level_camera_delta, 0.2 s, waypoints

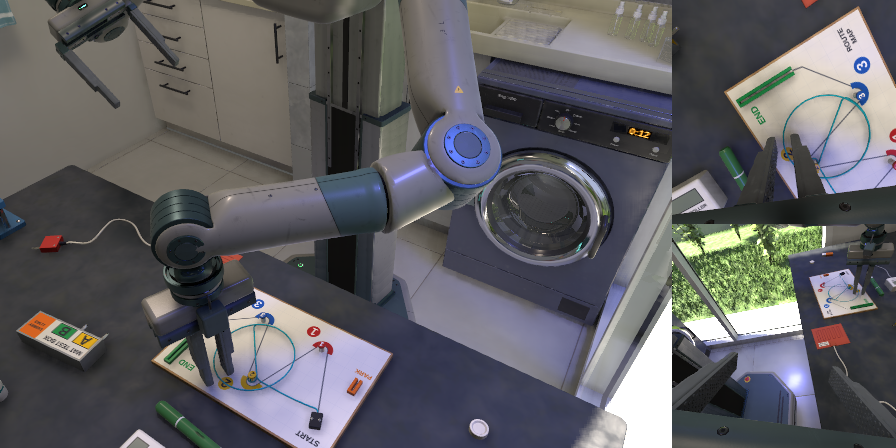R -353 397 926, 66 67 -34, -65 28 -71, 128. L -166 628 453, 0 100 0, 81 0 58, 20. Base. Camera 651, 0 62 78, 100 -1 0

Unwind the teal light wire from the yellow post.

R500500500 L500506500500500500500
